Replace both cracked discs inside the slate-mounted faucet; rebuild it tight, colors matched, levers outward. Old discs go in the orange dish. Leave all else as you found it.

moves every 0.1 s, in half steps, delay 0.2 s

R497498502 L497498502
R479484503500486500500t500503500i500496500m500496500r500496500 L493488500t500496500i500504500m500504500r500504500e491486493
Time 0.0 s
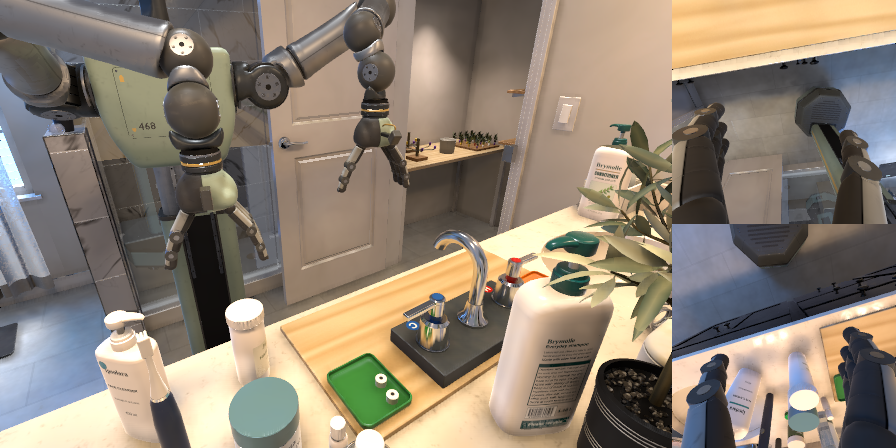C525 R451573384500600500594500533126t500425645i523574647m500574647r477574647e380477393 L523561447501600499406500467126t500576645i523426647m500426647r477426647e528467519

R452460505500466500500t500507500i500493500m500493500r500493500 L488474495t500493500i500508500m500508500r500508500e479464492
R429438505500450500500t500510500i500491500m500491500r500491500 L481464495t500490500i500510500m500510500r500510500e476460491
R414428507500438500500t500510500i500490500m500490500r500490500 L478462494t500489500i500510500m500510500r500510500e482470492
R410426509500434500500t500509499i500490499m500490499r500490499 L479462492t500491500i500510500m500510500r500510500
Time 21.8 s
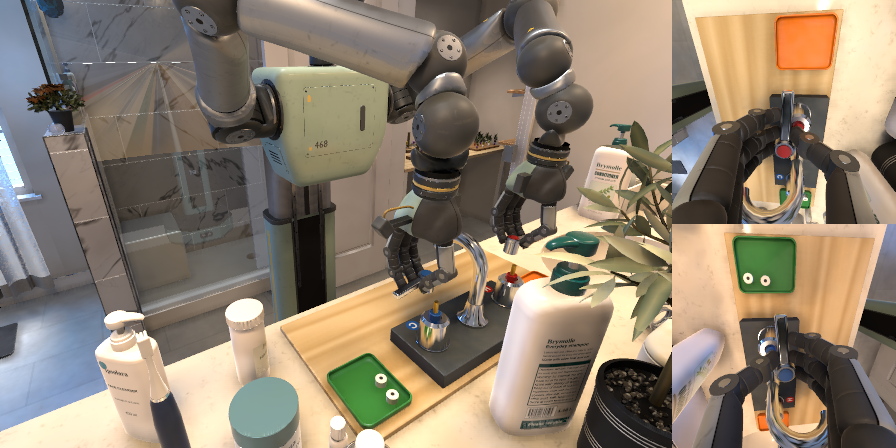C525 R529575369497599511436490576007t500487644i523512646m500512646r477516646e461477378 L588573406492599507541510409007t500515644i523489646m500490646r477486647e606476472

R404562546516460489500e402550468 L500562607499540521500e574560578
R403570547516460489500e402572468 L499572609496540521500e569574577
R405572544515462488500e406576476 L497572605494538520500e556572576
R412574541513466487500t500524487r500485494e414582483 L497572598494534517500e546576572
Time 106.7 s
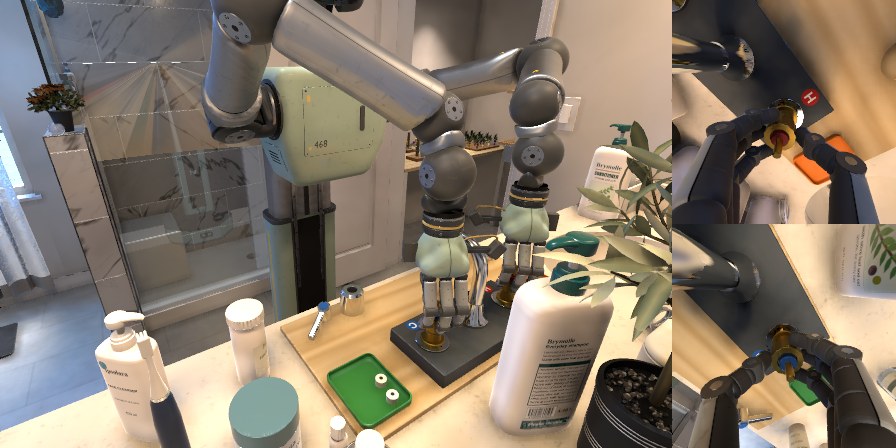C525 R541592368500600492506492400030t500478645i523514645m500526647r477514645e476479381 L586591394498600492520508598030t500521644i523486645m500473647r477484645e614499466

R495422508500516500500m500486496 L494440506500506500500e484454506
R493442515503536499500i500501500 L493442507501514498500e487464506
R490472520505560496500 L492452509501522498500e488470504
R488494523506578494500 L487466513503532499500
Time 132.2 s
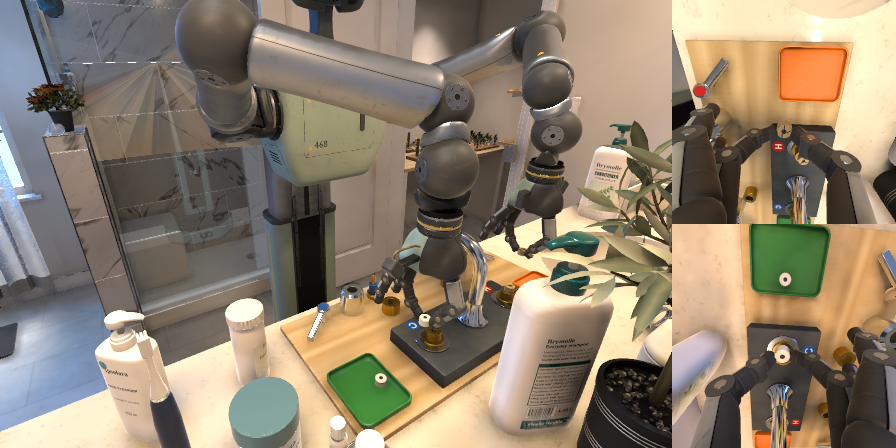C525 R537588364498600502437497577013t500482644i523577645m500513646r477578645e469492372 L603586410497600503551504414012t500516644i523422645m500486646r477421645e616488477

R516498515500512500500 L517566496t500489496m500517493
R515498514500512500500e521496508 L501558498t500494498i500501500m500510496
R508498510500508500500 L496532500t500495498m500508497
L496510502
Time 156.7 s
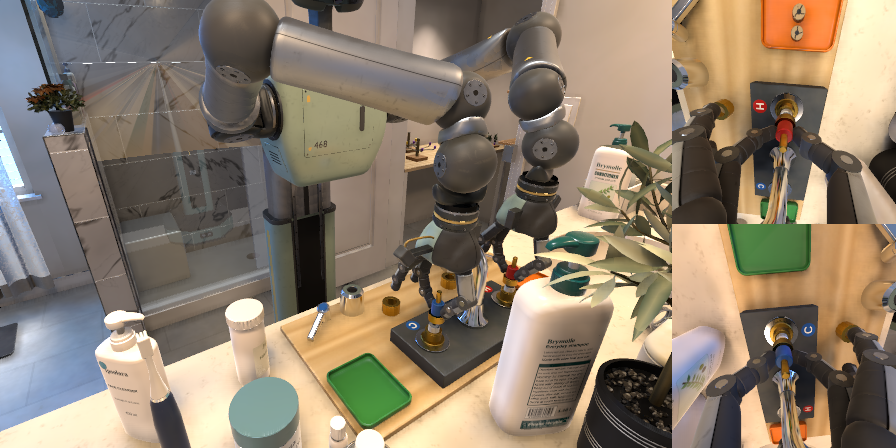C525 R542588367497600505447494584013t500484644i523578645m500514646r477578645e474491374 L584587393497600505553506416013t500517644i523422645m500486646r477413641e603489458

R499508502 L499508502
R499508502 L499508502
R498508503e508500503 L499508502
R498508503 L499508502
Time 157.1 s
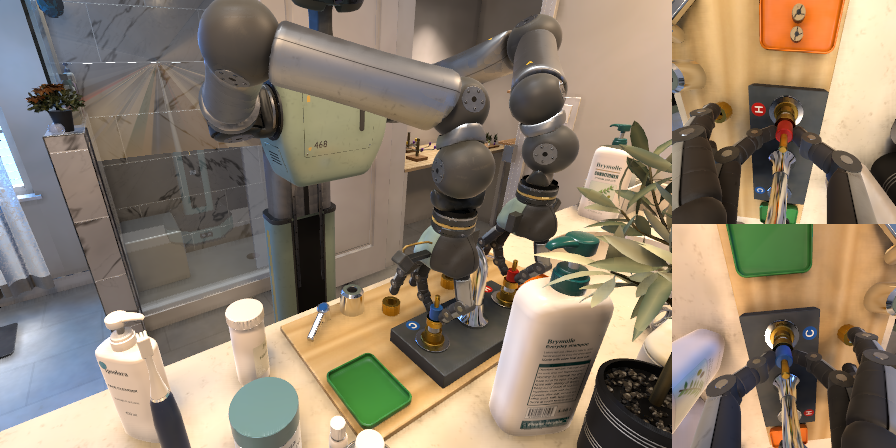C525 R542590367497600505447494584013t500484644i523578645m500514646r477578645e474493374 L585589393497600505553506416013t500517644i523422645m500486646r477413641e604491458

R499506502 L498508503
R499508502 L498508503
R499506502 L499506502
R499496502 L499498502
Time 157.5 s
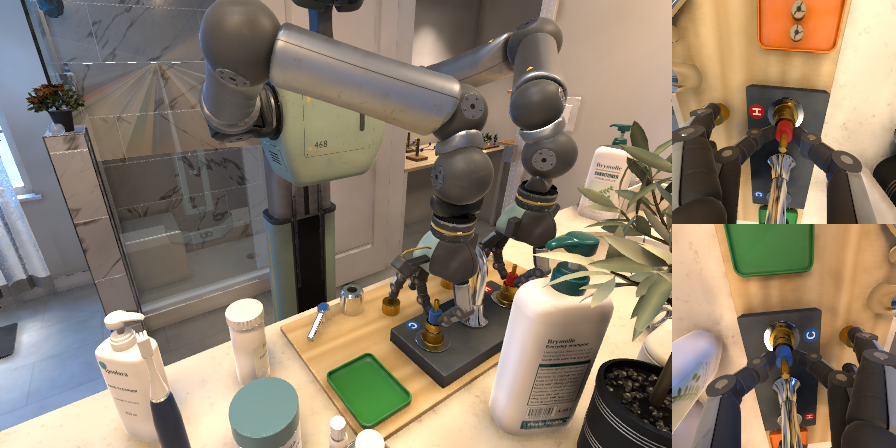C525 R542592367497600505447494584013t500484644i523578645m500514646r477578645e474493374 L585591393497600505553506416013t500517644i523422645m500486646r477413641e604492458

hold
hold
hold
hold
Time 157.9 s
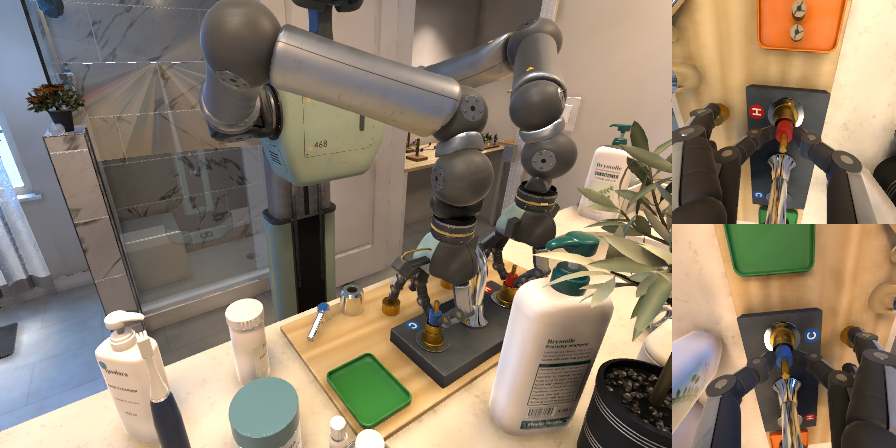C525 R542592367497600505447494584013t500484644i523578645m500514646r477578645e474493374 L585591393497600505553506416013t500517644i523422645m500486646r477413641e604492458

hold
hold
R499502502
R499504502
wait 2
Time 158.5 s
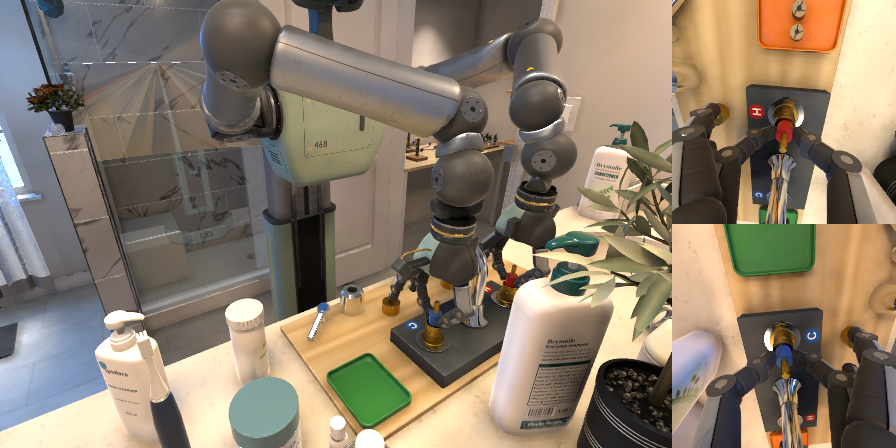C525 R542592367497600505447494584013t500484644i523578645m500514646r477578645e474493374 L585591393497600505553506416013t500517644i523422645m500486646r477413641e604492458

Rt500509496m500486494 Lt500493498m500511496r500499499
Rt500502499m500496499 Lt500498499m500503499r500499500
R498500503500502500500t500499500m500501500 L499500502500502500500t500501500m500499500
Lr500499499
Rt500499500m500501500 Lt500501500
Lt500501500m500499500
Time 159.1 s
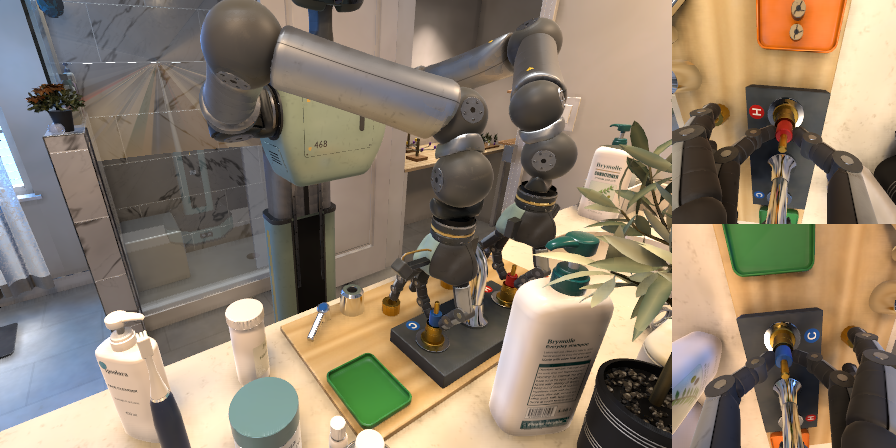C525 R542593367497600505447494585016t500482644i523578645m500516646r477578645e474493374 L585591393497600505553506415016t500518645i523422645m500484647r477413641e604492457

Rt500496500m500503500 L498498503500502500500t500504500m500497500
Rt500494500i500510495m500506500r500510495 Lt500507500i500490495m500493500r500494496
Ri500514492r500514492 L499498502t500506500i500483491m500494500r500489492
Ri500514492r500514492 Lt500503500r500489492
R499492502i500512492r500512492 L499494502i500487491m500499500r500491493
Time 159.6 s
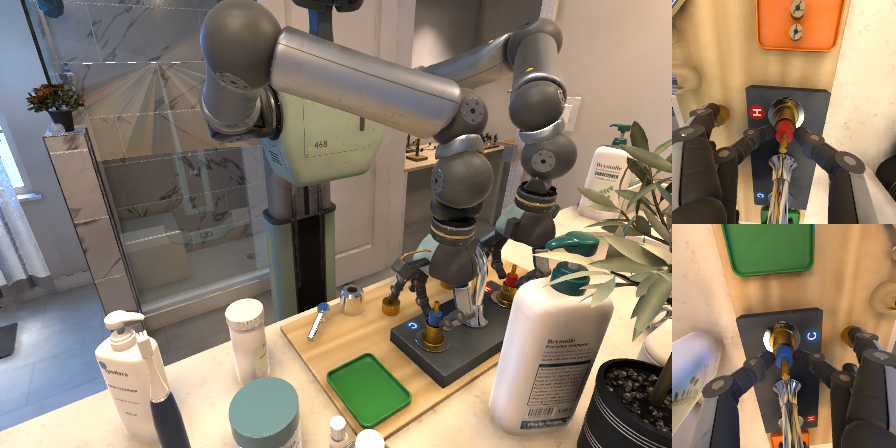C525 R542593367497600505447494585024t500478644i523583643m500520646r477583643e474493374 L585591393497600505552506415025t500523645i523417643m500480647r477410639e604492457

R499466502i500510493r500510493 L499466502i500490492r500494495
R498438503i500508494r500508494 L498438503
R493426507i500506495r500506495 L495428508r500498498
R489434514498500499500r500504497 L492438516498498499500i500498498
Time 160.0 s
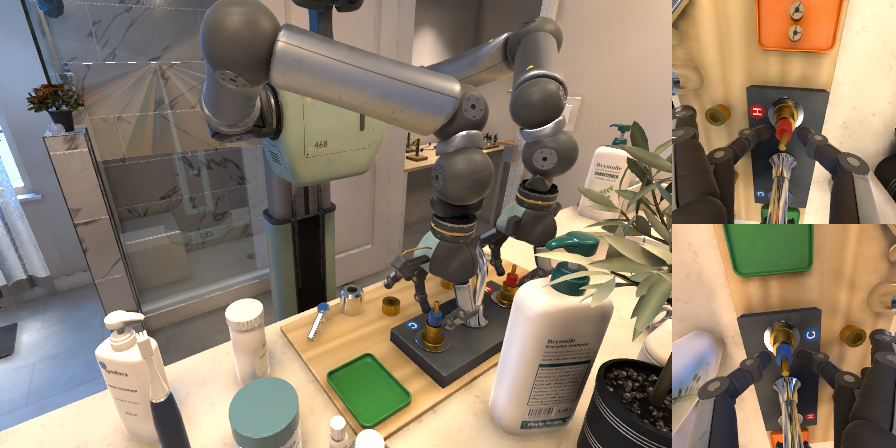C525 R542588367497600505447494585029t500476644i523598633m500522646r477597633e473489375 L585586393497600505552506415029t500524645i523401632m500477647r477399631e603488459

R477458528497500498500 L486460534497498498500
R467482541494500498500i500501499 L477484547495498497500r500498498
R465496544494498498500 L478496550493498496500r500497497
R472500537495498497500 L480500542495498497500
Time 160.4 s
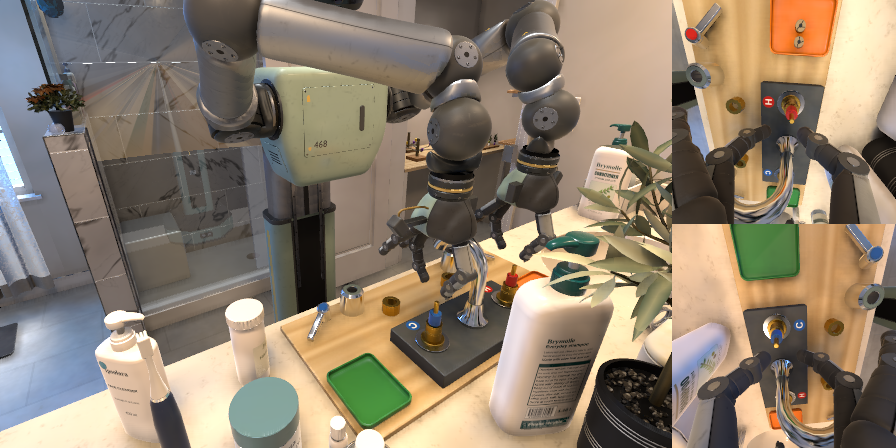C525 R538577371499600503447497585029t500476644i523602629m500522646r477603629e467484375 L583575398498600503553504415029t500524645i523398629m500477647r477400631e606483466

R484500521 L488500523
R495500508 L495500508
R499500502
hold
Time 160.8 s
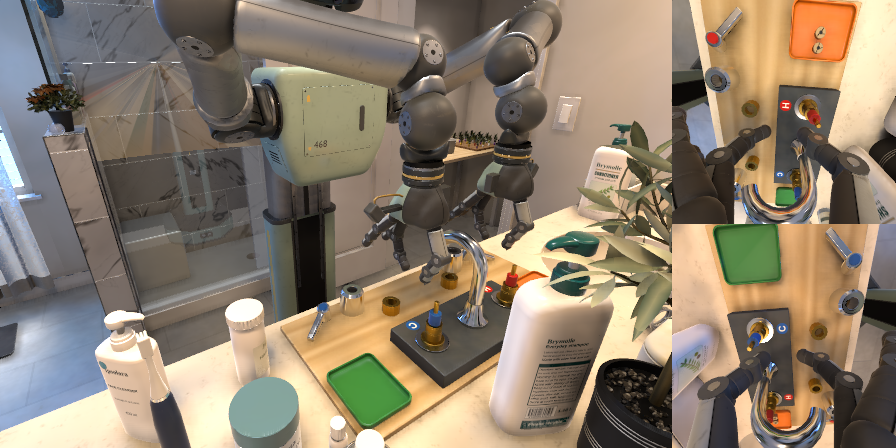C525 R534576377500600500446500584029t500476644i523602629m500522646r477603629e462484374 L579575405500600500554500416029t500524645i523398629m500477647r477400631e609483470

hold
R498498503
R498498503 L498498503
R498498503 L500498504
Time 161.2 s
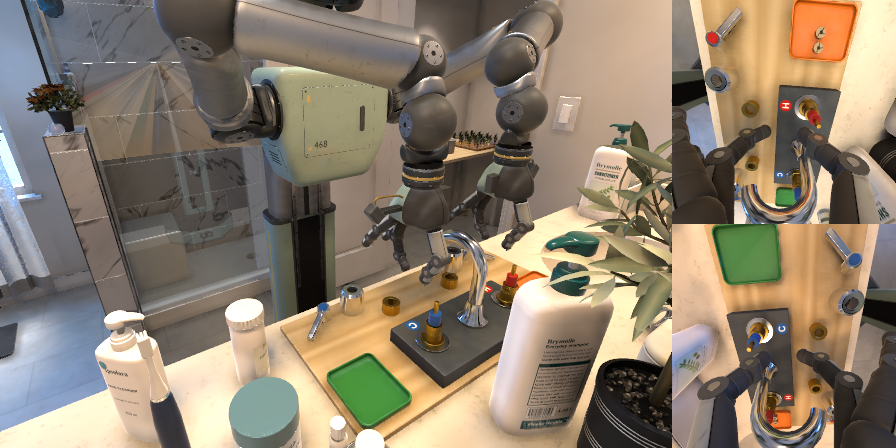C525 R534577377500600500446500584029t500476644i523602629m500522646r477603629e462484374 L579575405500600500554500416029t500524645i523398629m500477647r477400631e609483470

hold
hold
hold
Lt500502501i500501501m500497501r500498498
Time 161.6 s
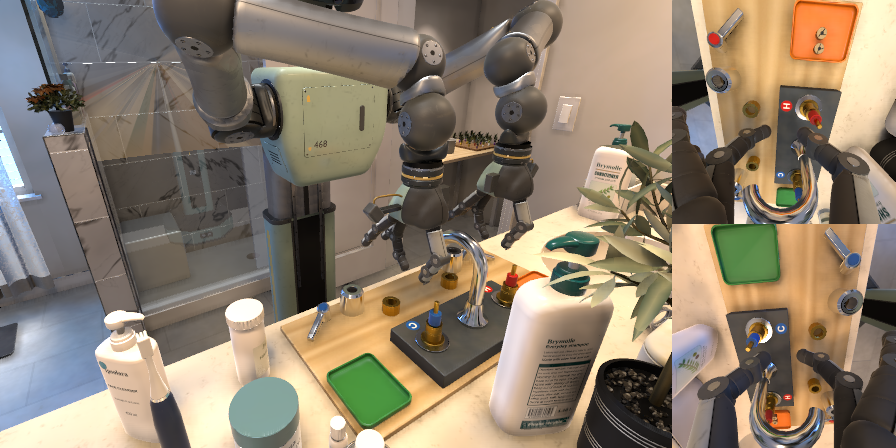C525 R534577377500600500446500584029t500476644i523602629m500522646r477603629e462484374 L579575405500600500554500416029t500524645i523398629m500477647r477400631e609483470

Lt500515504i500508506m500485503r500505503
Lt500530505i500518512m500467504r500513509
Lt500543501i500524515m500461501r500520512
Lt500538497i500520512m500464497
Lt500526495r500507503
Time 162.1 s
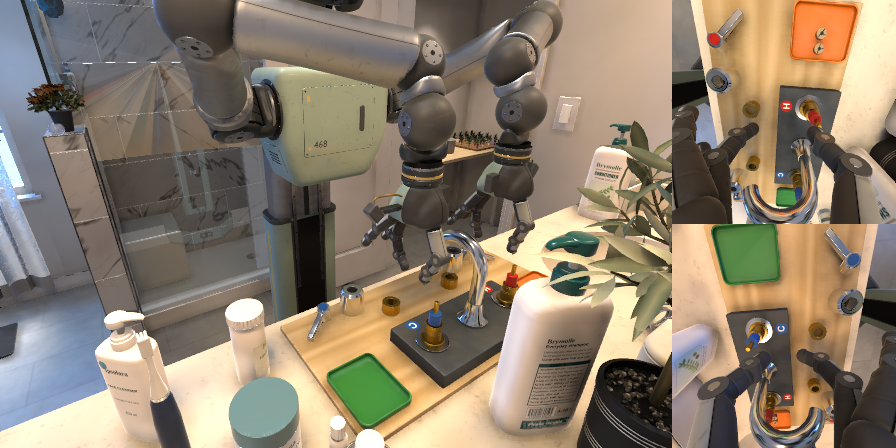C525 R534577377500600500446500584029t500476644i523602629m500522646r477603629e462484374 L579575405500600500554500416084t500549650i523413640m500448651r477416643e609483470

Li500506503m500489497r500500499
Lr500497497
Li500501500r500495497
Rt500497502i500499501m500503501r500499501 Lt500502499
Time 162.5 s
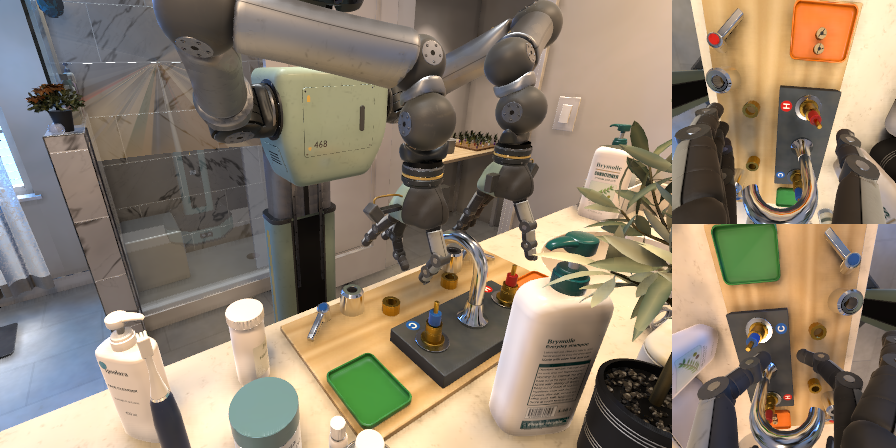C525 R534577377500600500446500584029t500476644i523602629m500522646r477603629e462484374 L579575405500600500554500416126t500574646i523425647m500427647r477427649e609483470

Rt500485505i500492506m500515504r500492506
Rt500470505i500482513m500528504r500482512
Rt500458500i500476515m500542500r500480513
Rt500462497i500479512m500538497r500480511
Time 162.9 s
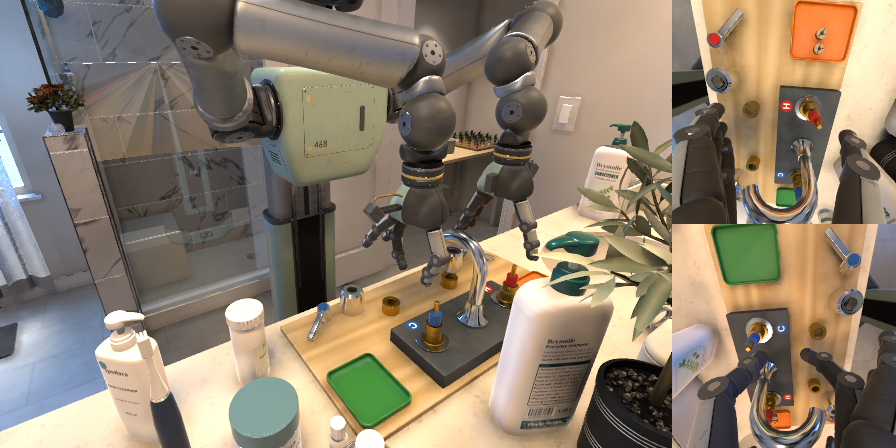C525 R534577377500600500446500584055t500463649i523595635m500536650r477594636e462484374 L579575405500600500554500416126t500575645i523426647m500426647r477427649e609483470

Rt500474495
Rm500510497
hold
Ri500499500
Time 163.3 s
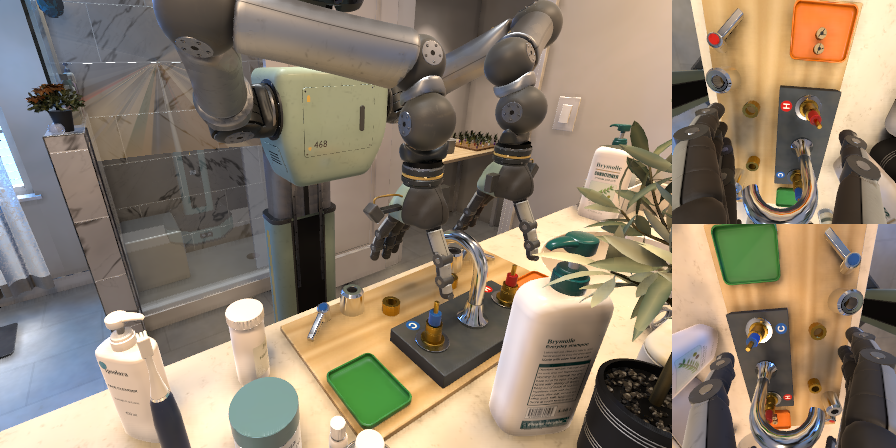C525 R534577377500600500446500584126t500428646i523575647m500573647r477575646e462484374 L579575405500600500554500416126t500575645i523426647m500426647r477427649e609483470

R496502507500502500500t500501499i500496500m500497500r500496500e503498502 L495502504500498500500t500497500i500504500m500503500r500502498
R493508515502508501500t500505500i500493500m500494500r500492500 L489506510500492500500t500493500i500507500m500507500r500506498e498500496
R494510520503510499500t500509500i500491500m500491500r500490500 L484510514502488501500t500491500i500509500m500509500r500509498
R493512522503512499500t500510500i500490500m500490500r500490500 L481512514502488501500t500490499i500510499m500510499r500507497
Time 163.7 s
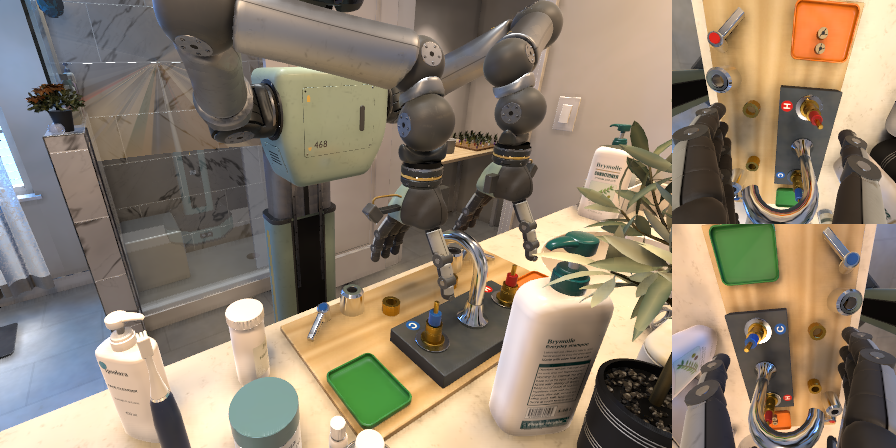C525 R533577379500600501449499586124t500428645i523570647m500570647r477570647e462483374 L578576406500600500556500417124t500572646i523430647m500430647r477431649e609483470

R493512522502512501500t500509499i500490499m500490499r500490499 L481512514501488503500t500491499i500510499m500510499r500507498
R494510520502512501500t500507499i500490499m500490499r500490499 L484510514501488503500t500493499i500510499m500510499r500508499
R493512522502512501500t500506500i500490500m500490500r500490500 L485512516503488502500t500494500i500510500m500510500r500509500
R492514521504512500500t500506500i500490500m500490500r500490500 L483512515503488502500t500493500i500511500m500510500r500510500
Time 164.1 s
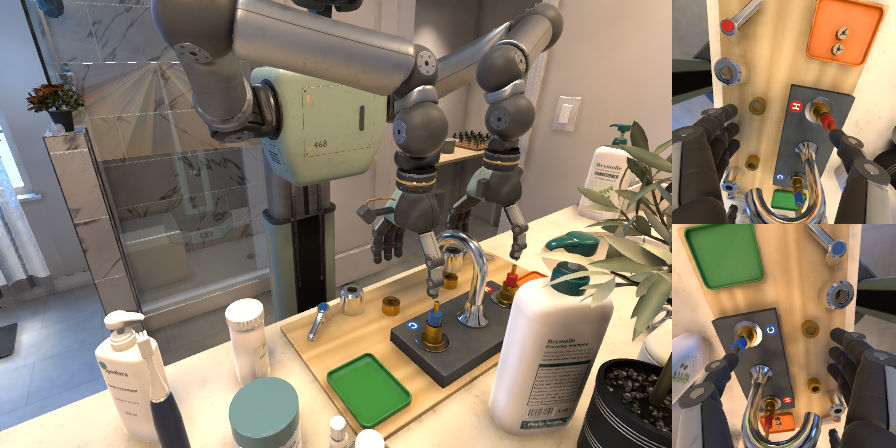C525 R532580383500600502457498590100t500439645i523556647m500557647r477556646e462485373 L575579409498600501564502423100t500561645i523443646m500443647r477442646e610484470

R492514521504512500500t500507500i500489500m500489500r500489500 L481514514502488501500t500493500i500511500m500511500r500511500
R492514521502512501500t500509500i500488500m500488500r500488500 L481516514502488501500t500492500i500512500m500511500r500511500
R493516522502514501500t500509500i500488500m500488500r500488500 L482516517501488503500t500491500i500512500m500511500r500512500
R495516523503514502500t500510500i500488500m500488500r500488500 L483516515501488503500t500491500i500512500m500511500r500512500
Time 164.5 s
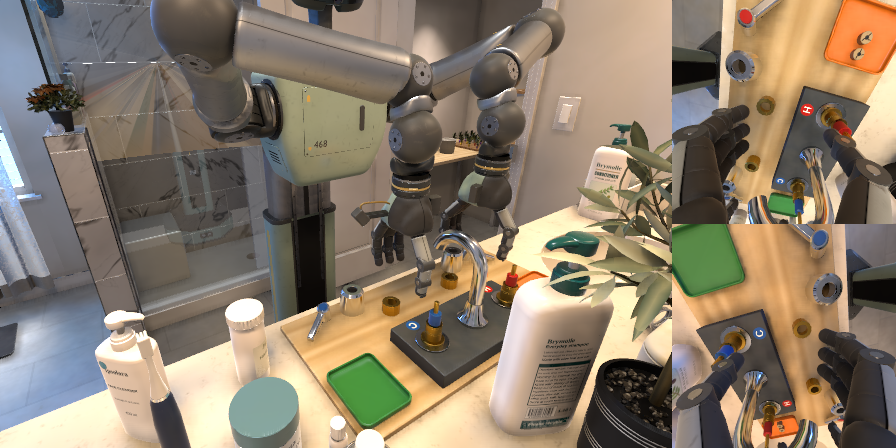C525 R531584387499600504465496594080t500446645i523544647m500544647r477544646e462488372 L571582412497600503570505429080t500554645i523456646m500456647r477454646e611487469

R492518523503514502500t500510500i500488500m500489500r500488500 L482518517503486502500t500491500i500511500m500512500r500512500
R492518523502512501500t500510499i500495500m500495500r500495500 L481516514503486502500t500490500i500505500m500505500r500510500
R493516519503510499500t500509499i500495500m500495500r500495500 L482516513502488501500t500490500i500505500m500505500r500505500
R493514515503508499500t500510500 L488516511502492501500t500490500m500504500r500504500
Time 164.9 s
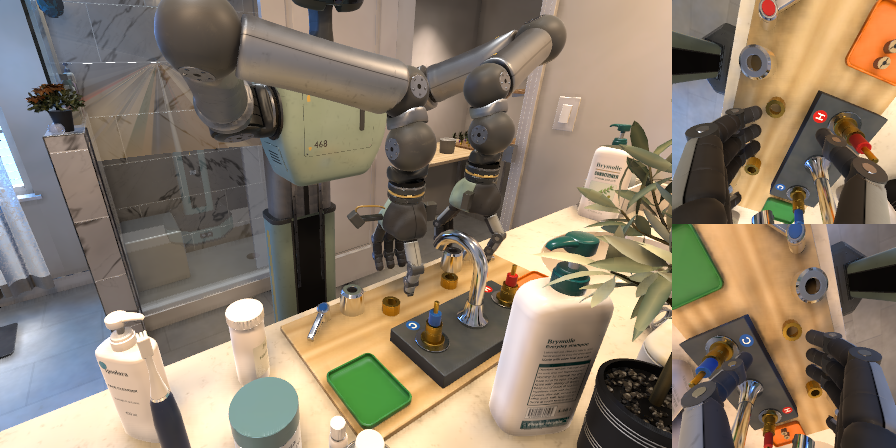C525 R529588392498600506475493597057t500457645i523531647m500532647r477531647e463491371 L568586415494600504577507437058t500544645i523469646m500468647r477468646e612490468

R496514510502506501500t500511500 L492514509502494501500t500489500
R497514508500504500500t500503500i500497500m500497500r500498500 L494512506t500497499i500502500r500503500
R498512506500502500500t500511498i500493499m500493499r500493499 L497512505t500489498i500507499m500507499r500507499
R497512505500502500500t500502500i500501500m500499500r500500501 L497512505500498500500t500497500i500500501m500501500r500500501
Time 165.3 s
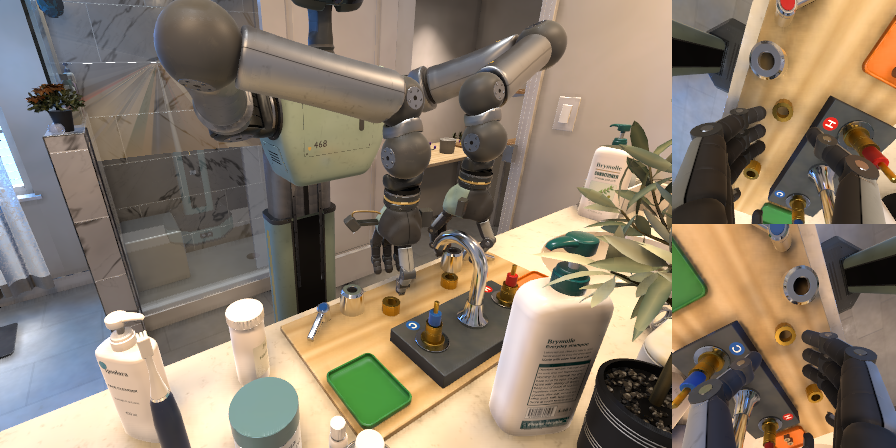C525 R529591394499600508480492598044t500466645i523528647m500529647r477528647e463494370 L566590416494600505580508441044t500534645i523472646m500472647r477472646e612492467

R497512505500502500500t500503500i500500499m500500499r500499500 L495512504t500496500i500501500m500501500r500501500
R497512505500502500500i500503500m500503500r500503500 L495512504500498500500t500500501i500497500m500497500r500497500
R500508504 L498508503i500498500r500498500
hold
